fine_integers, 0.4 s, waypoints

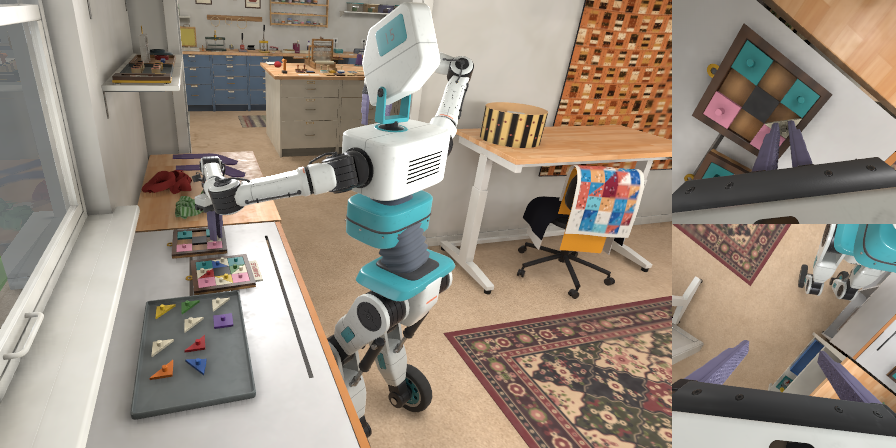R 390 -326 381, 0 0 -100, 0 100 0, 128. L 517 357 33, 0 0 -100, 27 -96 0, 17. Base. Camera -742 1094 786, 61 -66 -44, -71 -70 5
39038,-32567,38088,2,31415,8,12800,51742,35663,3265,-31112,-4233,6,1656,0,0,0

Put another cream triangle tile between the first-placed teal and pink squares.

39017,-32536,38072,2,31415,6,12800,51020,36059,5206,-31108,-4227,0,2456,-12,-8,0
